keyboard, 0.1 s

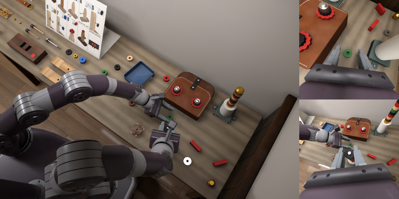R 32 857 266, 15 68 72, 98 0 -20, 30. L 44 1057 389, 69 69 -21, -30 1 -95, 53. Base. Camera 1104, -4 91 41, 100 4 0

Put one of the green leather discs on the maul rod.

R> f18 x10 L> d2 f9
